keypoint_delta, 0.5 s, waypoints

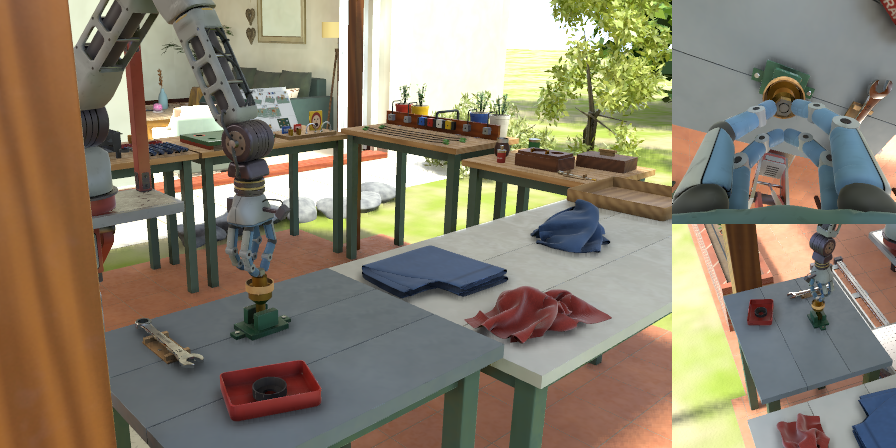R -166 454 1221, 0 100 0, -49 0 -87, 15, tips 18 -15 147, 18 16 147, -18 5 143, -18 -6 143. Camera 590, 0 29 96, 100 0 0

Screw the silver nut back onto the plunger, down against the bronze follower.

R518500509502500467496500533t500512495i500483493m500492496r500508496
